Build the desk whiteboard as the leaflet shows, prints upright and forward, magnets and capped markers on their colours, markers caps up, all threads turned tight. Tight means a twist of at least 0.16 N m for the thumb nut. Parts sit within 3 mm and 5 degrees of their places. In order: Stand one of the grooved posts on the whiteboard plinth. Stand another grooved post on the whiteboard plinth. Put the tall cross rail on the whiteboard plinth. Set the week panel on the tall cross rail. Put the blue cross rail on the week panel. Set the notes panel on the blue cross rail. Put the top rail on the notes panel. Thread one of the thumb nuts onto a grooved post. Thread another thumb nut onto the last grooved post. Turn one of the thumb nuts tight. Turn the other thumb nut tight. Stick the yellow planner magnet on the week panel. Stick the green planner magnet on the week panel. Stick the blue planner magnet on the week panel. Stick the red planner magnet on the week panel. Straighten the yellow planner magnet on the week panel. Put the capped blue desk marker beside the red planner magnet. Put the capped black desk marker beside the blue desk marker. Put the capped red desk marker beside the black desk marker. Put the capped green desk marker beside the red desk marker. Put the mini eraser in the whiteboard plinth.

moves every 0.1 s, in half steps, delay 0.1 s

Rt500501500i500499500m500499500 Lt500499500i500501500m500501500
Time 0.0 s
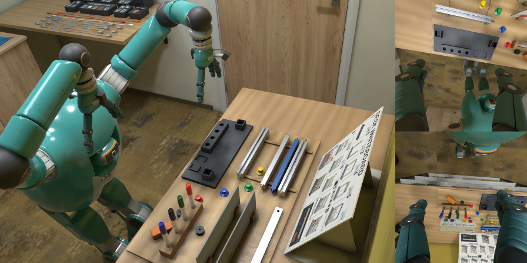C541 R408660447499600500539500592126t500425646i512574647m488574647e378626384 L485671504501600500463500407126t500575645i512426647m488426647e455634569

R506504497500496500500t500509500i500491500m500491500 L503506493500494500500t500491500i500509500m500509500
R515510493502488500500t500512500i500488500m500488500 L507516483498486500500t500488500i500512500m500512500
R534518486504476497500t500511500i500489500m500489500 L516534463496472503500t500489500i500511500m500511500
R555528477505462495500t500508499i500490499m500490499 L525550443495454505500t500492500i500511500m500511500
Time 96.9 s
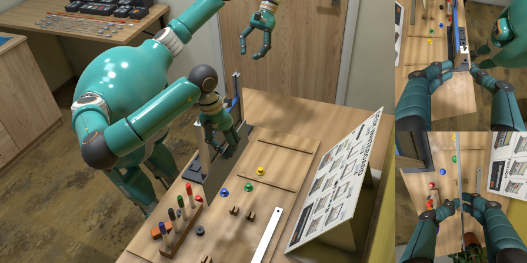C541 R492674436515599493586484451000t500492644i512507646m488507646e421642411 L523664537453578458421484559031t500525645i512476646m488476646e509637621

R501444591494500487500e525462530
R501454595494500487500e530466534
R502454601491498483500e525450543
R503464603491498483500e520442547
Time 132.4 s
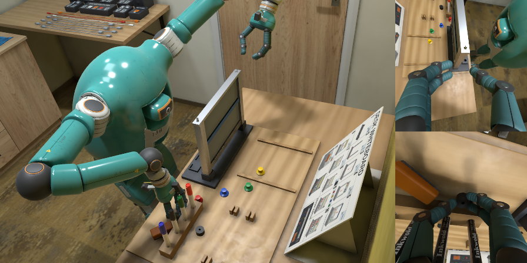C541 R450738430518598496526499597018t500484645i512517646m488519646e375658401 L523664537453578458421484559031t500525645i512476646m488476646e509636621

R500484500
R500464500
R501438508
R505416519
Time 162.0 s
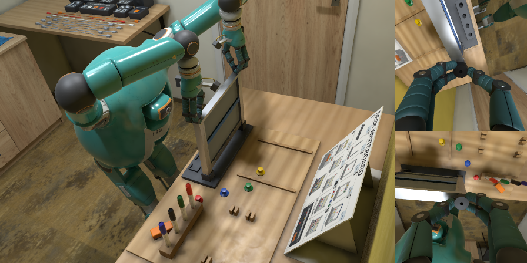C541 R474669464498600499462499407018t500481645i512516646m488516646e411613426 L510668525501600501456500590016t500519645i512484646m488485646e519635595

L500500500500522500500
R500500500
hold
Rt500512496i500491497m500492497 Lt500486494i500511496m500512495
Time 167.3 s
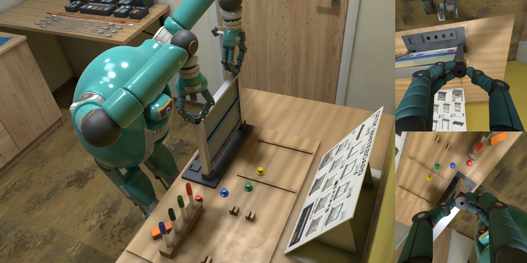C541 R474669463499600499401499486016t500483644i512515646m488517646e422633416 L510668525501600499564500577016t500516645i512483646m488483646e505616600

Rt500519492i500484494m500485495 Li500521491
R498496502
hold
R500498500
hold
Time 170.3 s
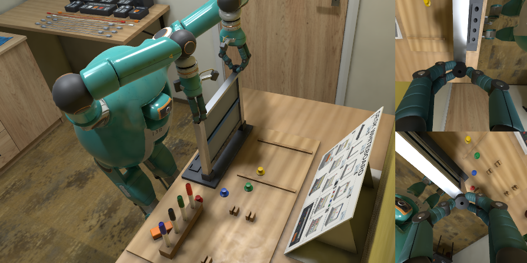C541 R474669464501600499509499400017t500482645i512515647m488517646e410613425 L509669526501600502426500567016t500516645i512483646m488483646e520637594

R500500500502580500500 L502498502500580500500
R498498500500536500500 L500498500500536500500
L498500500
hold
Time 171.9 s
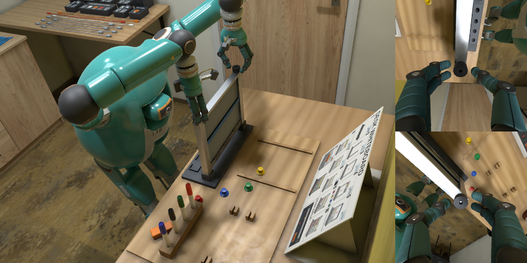C541 R474668464502600500551499414038t500472645i512527647m488527647e413619421 L510668525500600502404500529037t500528645i512473647m488473647e517632595

R500500500500390500500e507516491 L500500500500392500500e489482508
R500500498498392500500e505510495 L500500500502392500500
R500498500498392500500 L500498500502390500500
R500500500498392500500 L500500500500392500500
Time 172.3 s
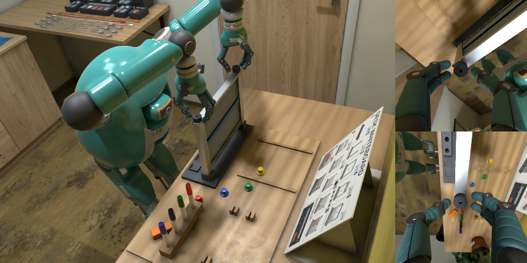C541 R474668464502600501598498480038t500472645i512527647m488527647e414623419 L509668525498600502414500448037t500528645i512473647m488473647e515628596

R500502500498390500500e511518492 L502500500500392498500e487482510
R500500500498392500500 L500500502502392500500
R500500500498392500500 L498498500502390500500
R500502500500392502500e515520493 L500500500502392500500e487484506
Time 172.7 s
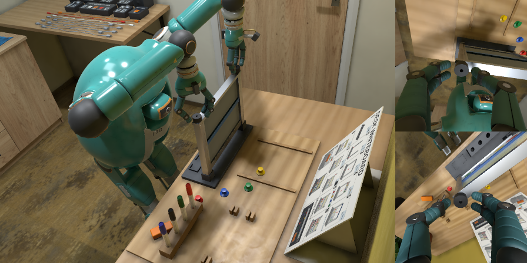C541 R474668464501600501581499559038t500472645i512527647m488527647e417628417 L509668525498600501480500402037t500528645i512473647m488473647e513625598

R502500500500390500500 L502500500500390498500
R500498500498392500500 L500500500500392498500
R500500502498392500500e516518497 L500500500502392500500
R500502502498392500500 L500500502502392500500
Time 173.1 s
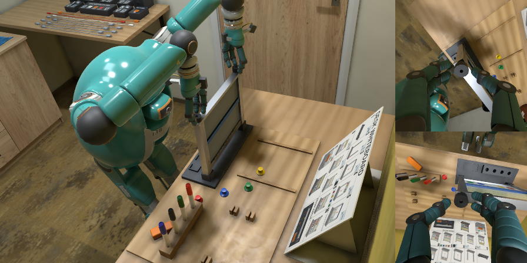C541 R474668464500600501511499599038t500472645i512527647m488527647e420632416 L510668525498600499560500420037t500528645i512473647m488473647e510621600

R500500500498392500500e510512498 L500500500500392500500
R500500500498392500500e502502500 L500500500500392500500
R500498500500392500500e498494502 L500500500502392500500
R500500500500390500500e498494502 L498500500502390500500
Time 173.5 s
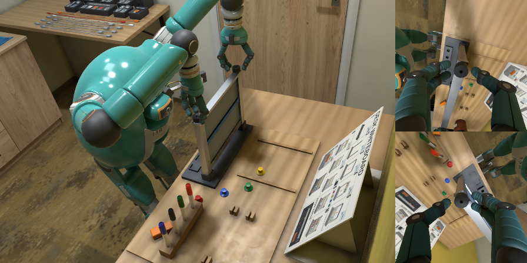C541 R474668464499600500434499575038t500472645i512527647m488527647e422633416 L510668525500600498599500490037t500528645i512473647m488473647e507618600

R500500500498390500500e500498500 L498500500502390500500e502502500
R500502500498390500500e500500500 L500500500502390500500
R500502500498392500500e500500500 L502502500500392500500
R500500500500420500500 L500500500500422500500
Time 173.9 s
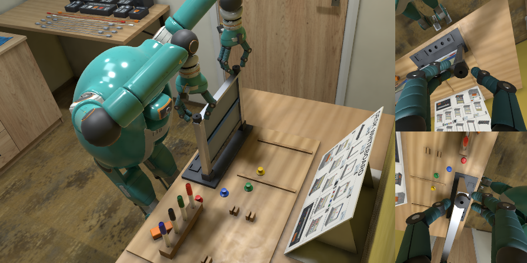C541 R474669464499600499400499501038t500472645i512527647m488527647e422633416 L510668525501600499575500567037t500528645i512473647m488473647e506616600

R498500500500464500500 L498500500500464500500
hold
hold
Rt500501500i500498500m500498500 Li500501500m500501500
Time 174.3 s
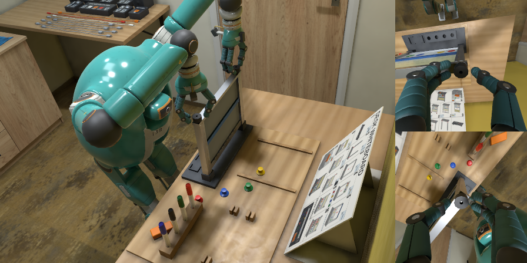C541 R474669464499600499401499485038t500472645i512527647m488527647e422634416 L510668525501600499563500578037t500528645i512473647m488473647e505616600

Rt500505500i500494500m500494500 L502502500t500496501i500505500m500505500
R500502498 L504502497
R500502498t500505500i500494500m500494500 Lt500496500i500505500m500505500
Rt500505500i500494500m500494500 Lt500494500i500505500m500505500
Rt500505500i500494500m500494500 Lt500494500i500505500m500505500
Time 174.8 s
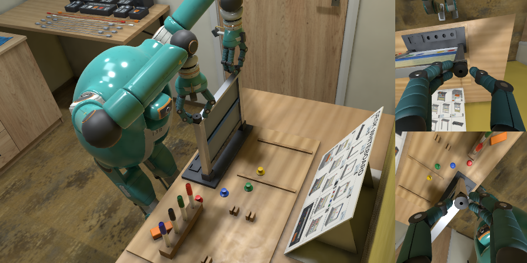C541 R474669464499600499401499486027t500477645i512521647m488520647e422634415 L510669525501600499563500578028t500524646i512478647m488478647e505616600

Rt500505500i500494500m500494500 Lt500495500i500505500m500505500
Rt500499500i500494500m500499500 Li500505500m500505500
Rt500502499i500498499m500498499 Lt500500499i500501500m500505500
Rt500513495i500491496m500490496 Lt500488496i500508497m500508497
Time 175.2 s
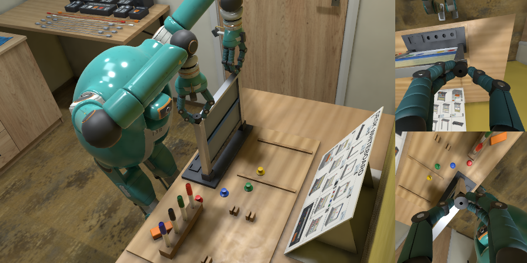C541 R474669464499600499401499486021t500478646i512516647m488517647e422634415 L510668525501600499563500577021t500521646i512482647m488483647e505616600

Rt500524490i500485493m500483493 Lt500477489i500516493m500515493
Rm500483493 Lt500472487i500519492m500518492
Rt500521491i500485494 Lt500478490i500516493m500514494
Rt500520491m500483493
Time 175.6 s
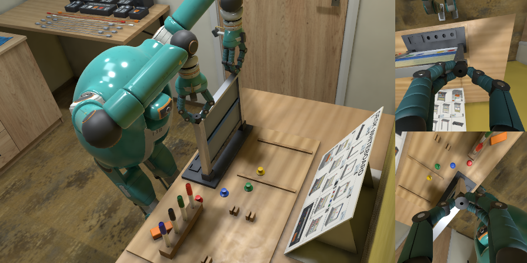C541 R474669464499600499401499486017t500482645i512515646m488516647e422634415 L510669525501600499563500577017t500518645i512482647m488484646e505616600

R500500500500508500500 L500498500500508500500t500480491
R500500500500548500500e490488502 L500498500500548500500
R500500500502592500500 L500500500500592500500
R498498500502610500500e485478505 L500500500500610500500
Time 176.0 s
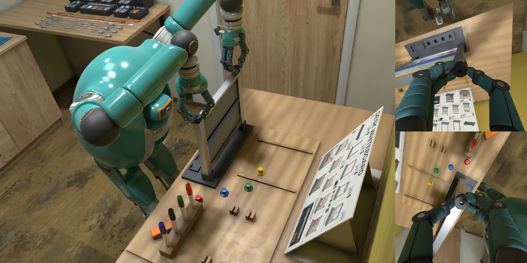C541 R474669464499600500402499522016t500482645i512515646m488516646e421632416 L510669525501600499586500550017t500518645i512482646m488484646e507618600

R500500500500614500500 L500498498498614500500
R500500500500616500500e485474508 L498498498498616500500
R498500500502614500500 L498500500500616500500
R500500500502614498500 L498500500500616500500
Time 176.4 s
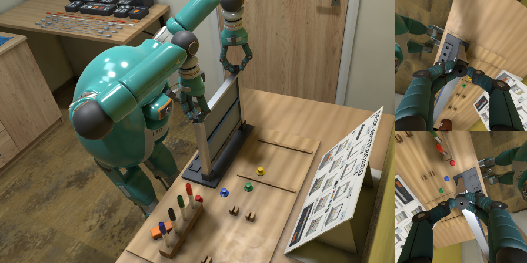C541 R474669464499600501454499589016t500482645i512515646m488516646e417627417 L510669525499600499594500466017t500518645i512482646m488484646e511622599

R500500500500614500500e485478508 L498500498500614500500e509512494
R498500500500616500500 L498498500500614500500
R498500500500614500500e483478509 L498498500498614500500
R500500500502614500500 L498498500498616502500
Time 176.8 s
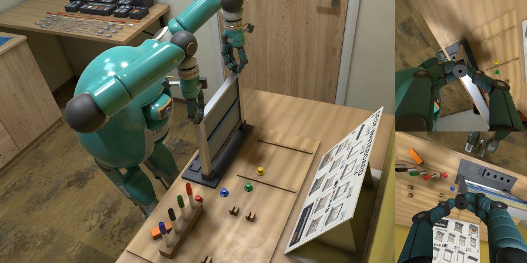C541 R473669464500600501538499593016t500482645i512515646m488516646e414622419 L509669525499600500535500406017t500518645i512482646m488484646e513626598

R500500502502616500500e485478510 L498500500500616500500e511514492
R500500502502614500500 L498500500500614500500
R500500500500614500500e488478512 L498498502500614500500
R500500500500614500500 L498498502500614502500
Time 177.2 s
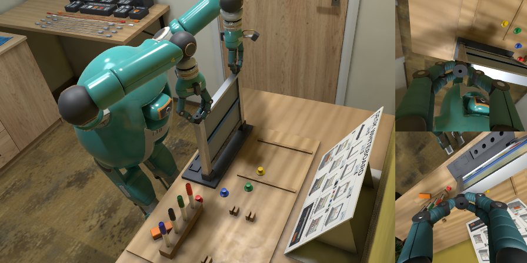C541 R474669464501600501595499530016t500482645i512515646m488516646e411617422 L509669525499600501450501413017t500518645i512482646m488484646e516630596

R500500502500614500500e486476516 L498500502498614502500e509516494
R500500502502612500500 L500500502498612500500
R502500500502610500500 L500498502500610500500
R502500500500608500500e497492507 L500498500500610502500e509516492
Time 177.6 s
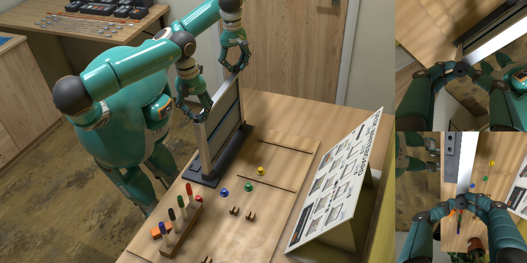C541 R474669464501600501585500448016t500482645i512515646m488516646e409613425 L509669526500600502402501481017t500518645i512482646m488484646e518634595

R502500500500608500500e502500500 L500500500500610502500
R500500500500610500500 L500500502500610500500
R500500500500610500500e500500500 L500498502498608500500e502504502
R500498500500610498500e505508495 L502498502500608502500e501502504
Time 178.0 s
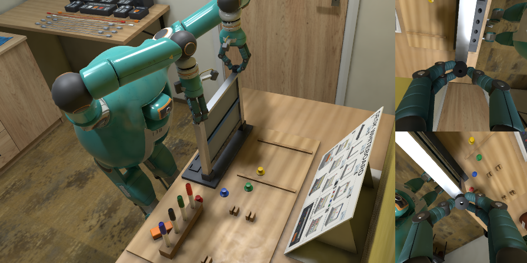C541 R474669464501600499519499402016t500482645i512515646m488516646e410613425 L509669526502600501420501560017t500518645i512482646m488484646e520636594

R500498498500608498500 L502498500500608502500
R500500498502580500500 L502500500500580500500
R500500500502536500500 L500500500500536500500
R500498502500508500500
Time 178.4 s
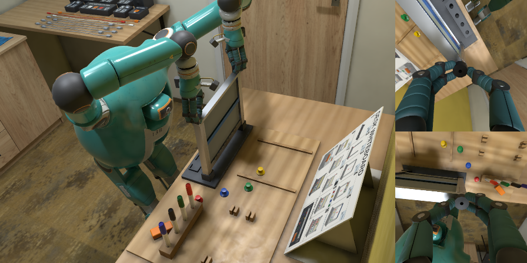C541 R474669464501600499463500407016t500482645i512515646m488516646e409612425 L510669526502600500465500594017t500518645i512482646m488484646e521639594

hold
Rt500519492 L500498500500500500500t500481492i500516494m500513495
R500498500500498500500t500509497i500493498m500492498 Lt500491497i500508498m500506498e496492503
R498498498t500499500i500501500m500501500e503508493 L500498498500498500500t500501500i500500501m500499500
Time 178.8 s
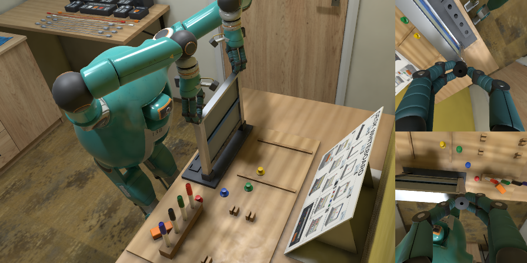C541 R474669464501600499463499407017t500482645i512515646m488516647e410612426 L510669526502600500465500594018t500518645i512482646m488484646e521638594

R498498498500496500500t500498500i500502500m500502500e506514489 L500498498500496500500t500501500i500498500m500498500e494486501
R498500498500492500500t500498500i500503500m500503500e507514491 L500500498500494502500t500502500i500497500m500497500e492484503
R500498500500480500500t500497500i500503500m500504500e505510493 L500498498500480500500t500503499i500496499m500497499e492484503
R500500500498462500500t500492500i500510500m500509500 L500500500502460500500t500508500i500493500m500492500
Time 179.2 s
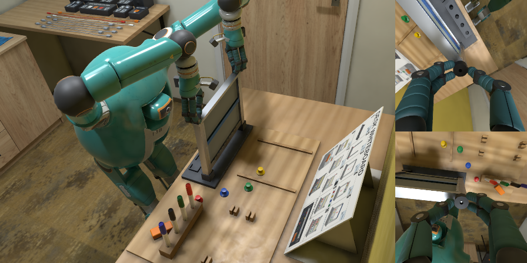C541 R474669464501600499470499404023t500479645i512518647m488519647e411615424 L510668525502600501457500591024t500521645i512479647m488481646e519636594

R500498500498436500500 L500496500500436500500i500494500m500492500
R500498500500410500500t500496500 L500500500500410500500e491484508
R500500500500396500500t500499500 L500500500500396500500t500502500
R500500500498392500500e510520488 L500500500502392500500
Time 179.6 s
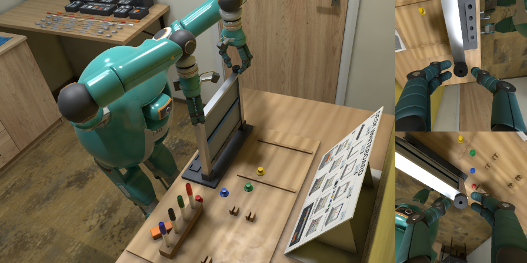C541 R474668464502600499522499403038t500472646i512526647m488527647e412618422 L510668525501600501418500557037t500528645i512474647m488474646e518633595

R500500500498392502500 L500500500502392500500
R500500500500392502500e505512493 L500498500500392498500e487480508
R500500500500390500500 L502500500500390498500
R500498500500390500500 L500500502500390500500
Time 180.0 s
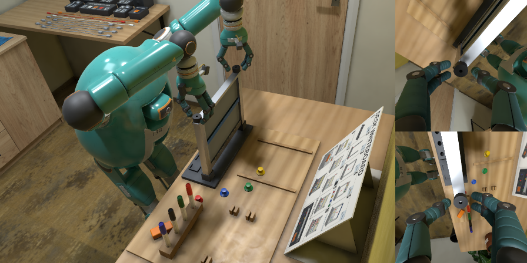C541 R474668464502600500592499460038t500472646i512527647m488527647e414622419 L510668525500600502405500468037t500528645i512473647m488473646e515629596

R500500500498390500500e511518492 L500500500500390500500e487482508
R500502500498392500500 L500500500502390500500
R500500500498392500500 L500500500502392500500
R500500500500390502500e513520494 L500500500500392500500e487482508
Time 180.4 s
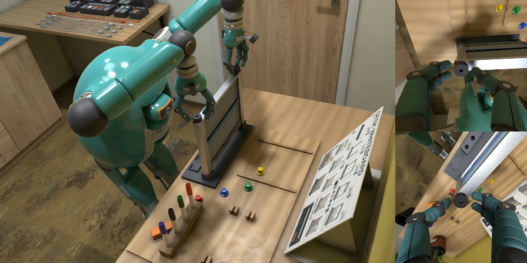C541 R474669464501600501595499531038t500472646i512527647m488527647e416626417 L510668525498600501451500413037t500528645i512473647m488473646e513626597

R500500500500390502500 L500498500500390500500
R500500500500392500500 L500500502500390500500
R500502500498390500500e513518496 L500502502502390500500
R500500500498390500500 L500500500502392500500
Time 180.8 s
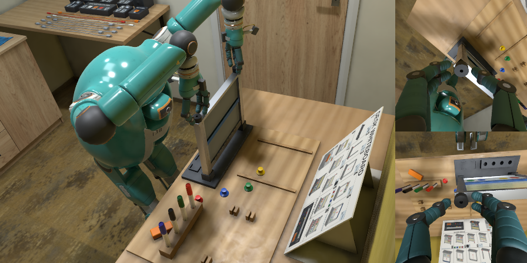C541 R474669464499600501531499595038t500472646i512527647m488527647e420631416 L510668525498600499541500409037t500528645i512473647m488473646e510622600

R500500502500392500500e514514500 L500498500502392500500
R500502500500392500500e506508499 L500500500502390500500
R500500500498392500500e498494502 L500500500502392498500
R500498500498390500500e503496504 L498500500500392498500
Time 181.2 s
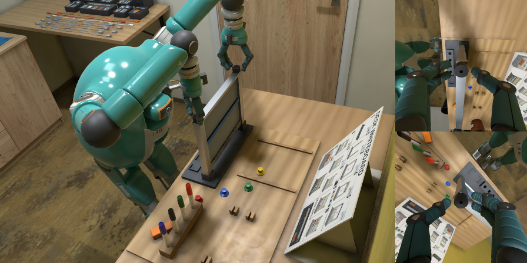C541 R474669464499600500451499587038t500472646i512527647m488527647e421633416 L510668525500600499595500468037t500528645i512473647m488473646e507618600

R500498500500390500500e500500500 L498498500500390500500
R500502500500390500500e502502500 L500500500500390500500e504504499
R500500500498390500500e498494502 L502500500502390500500
R502502500498392500500 L502504500500392500500e504504497
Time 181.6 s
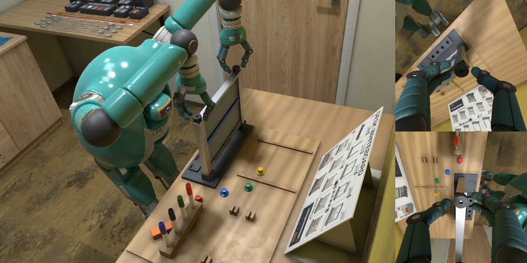C541 R474669464499600499403499522038t500472646i512527647m488527647e422632416 L510668525501600499587500549037t500528645i512473647m488473646e506617600

R500504500500420500500 L500502500500420500500
R498502500500464500500 L500500500500464500500
R500500500
hold
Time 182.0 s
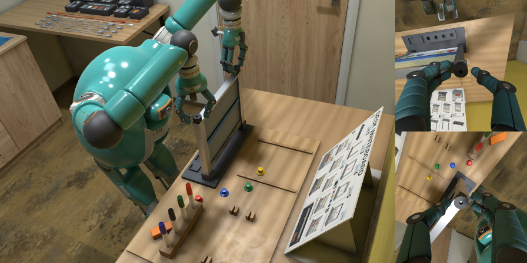C541 R474669464499600499401499486038t500472646i512527647m488527647e423634415 L510668525502600499564500577037t500528645i512473647m488473646e507617600

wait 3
R500502500
hold
hold
Rt500501500i500499500m500498500 Lt500499500i500501500
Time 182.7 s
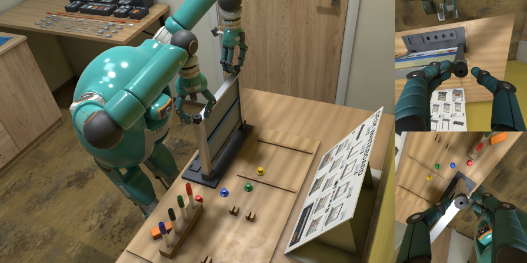C541 R474669464499600499401499486038t500472646i512527647m488527647e423634415 L510668525502600499564500577037t500528645i512473647m488473646e507617600

Rt500505500i500494500m500494500 L500502500t500495500i500505500m500504500
R500498498
Rt500505500i500494500m500494500 L502502500t500495500i500505500m500504500
Rt500505500i500494500m500494500 Lt500495500i500505500m500504500
Rt500505500i500494500m500494500 Lt500495500i500505500m500504500
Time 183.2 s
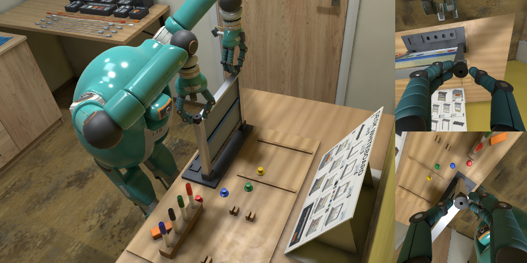C541 R474669463499600499401499486025t500478646i512520647m488520647e423634415 L510669525501600499564500577026t500522645i512479647m488478646e507618600

Rt500505500i500494500m500494500 Lt500495500i500505500m500504500
Rt500501500i500494500m500499500 Lt500495500i500505500m500504500
Rt500506498i500495498m500495498 Lt500501500i500501500m500504501
Rt500518493i500488495m500486495 Lt500501500m500504501
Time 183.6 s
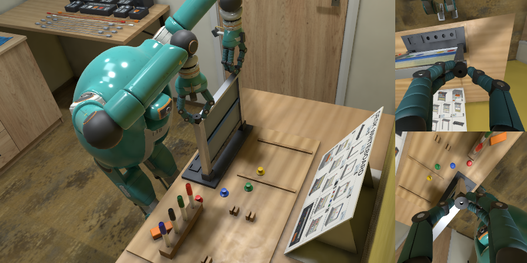C541 R474669463499600499401499486021t500479646i512516647m488518647e423634415 L510669525502600499564500577020t500519646i512482647m488482647e507618600

Rt500523490i500485493m500483493 Lt500498499i500503499m500500499
Lt500485495i500510496m500506497
Ri500484494m500482493 Lt500475489i500518493m500514494
R500500500500508500500i500485494 L500500500500508500500t500470484i500524489m500521491
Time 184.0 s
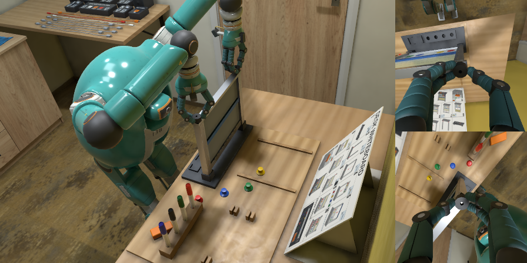C541 R474669463499600499401499486018t500482645i512515646m488517647e423635415 L510669525502600499564500577017t500517645i512483647m488483646e507618600

R500500500500548500500e492486503 L500498500500548500500t500472485
R500500500500592500500 L500498498500590500500t500475488i500523491m500519492
R498500500502610500500e485478505 L500498498498610502500t500481491i500518493m500515494
R498500500502614500500 L500500498498614502500
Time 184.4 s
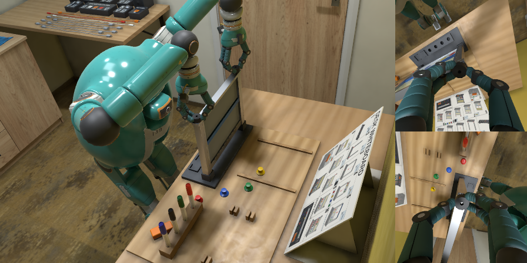C541 R474669463498600500410499543017t500482645i512515646m488517647e420631416 L510669525500600498596500529016t500516645i512483647m488483646e509620600

R500500500500614500500e485478507 L498500498498614500500t500478489i500520492m500517493
R500500500500614500500 L498498500498614500500t500481491i500518493m500514494
R498500500500614500500e485478507 L498498500498614500500e511516494
R498500502500614500500 L500498498498614500500
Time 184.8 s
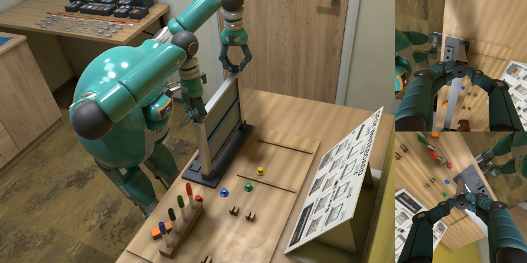C541 R474669463498600501475499597017t500482645i512515646m488517647e417626418 L510669525498600498584501446016t500516645i512483647m488483646e512625599

R498500502500614498500e485478508 L498500498500614500500
R500500502500614500500 L498500500500614500500
R500500502500614500500e485478510 L498500502498614500500e511514494
R500500502500614500500 L500500502498616500500
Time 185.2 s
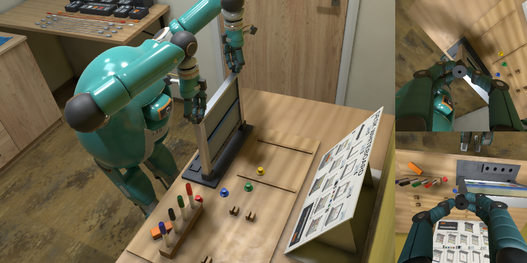C541 R474669464499600501557500582017t500482645i512515646m488517647e414622420 L509669525498600500513500401016t500516645i512483647m488483646e515629597

R500500502500614500500e485478510 L498498500498616500500
R500500500502614500500 L498498500498614502500
R500500500500614498500e486476514 L500500500498614500500e509514492
R500500502500614500500 L500500500498614500500
